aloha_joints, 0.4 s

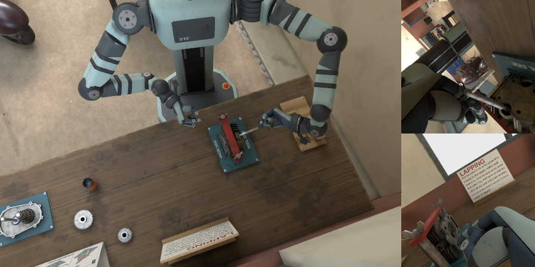R joints 50 45 57 131 -67 25 -70, 380 -15 100, 28 94 -17, 96 -29 -2, 0, tips 17 37 67, 15 40 104, 5 37 62, -8 34 55. L joints 105 50 47 80 37 -84 114, 447 199 142, 18 -94 -29, 97 12 21, 0, tips 13 -51 97, 19 -37 103, 3 -27 96, -9 -37 47. Torso joints 771. Base. Camera 834 -45 1335, -31 2 -95, 13 99 -2
[1.839, 0.866, 0.817, 1.401, 0.650, -1.459, 1.994, 0.00, 0.013, -0.051, 0.097, 0.019, -0.037, 0.103, 0.003, -0.027, 0.096, -0.009, -0.037, 0.047, 0.868, 0.778, 0.996, 2.286, -1.177, 0.438, -1.220, 0.00, 0.017, 0.037, 0.067, 0.015, 0.040, 0.104, 0.005, 0.037, 0.062, -0.008, 0.034, 0.055, 0.771, 0.000, 0.000, 0.000]

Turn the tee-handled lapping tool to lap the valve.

[2.217, 1.006, 0.570, 1.847, 0.596, -0.832, 1.491, 0.00, 0.019, -0.074, 0.078, 0.014, -0.021, 0.093, 0.003, -0.022, 0.092, -0.009, -0.036, 0.047, 0.865, 0.774, 0.997, 2.288, -1.181, 0.440, -1.228, 0.00, 0.018, 0.037, 0.068, 0.015, 0.040, 0.104, 0.005, 0.037, 0.062, -0.008, 0.034, 0.055, 0.771, 0.000, 0.000, 0.000]
